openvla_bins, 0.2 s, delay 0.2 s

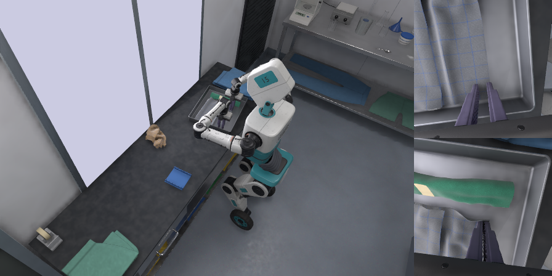R 192 -233 2279, -7 62 78, 91 37 -21, 3. L 102 -80 2150, -6 62 78, 91 35 -21, 18. Base. Camera 1639, 6 -62 -78

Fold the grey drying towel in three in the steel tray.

128 128 128 128 128 128 0 128 128 128 128 128 128 16 128 128 128
